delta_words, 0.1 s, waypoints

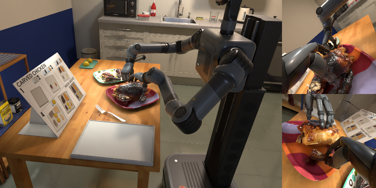R -46 622 1288, 13 98 -16, -47 -8 -88, 1, tips 16 34 123, 24 58 124, 6 44 67, -13 41 60. L 14 574 1146, -20 93 30, 51 37 -78, 96, tips 17 13 122, 29 -106 124, 6 -107 125, -18 -107 121. Base. Camera 1411, 2 48 88, 100 -5 0

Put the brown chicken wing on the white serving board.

R right 0 close 1t501506498i499495498m500500499r500501499 L near 1 tipaway 0 close 1t500500500i500500500m500501500r500501500 B500500500
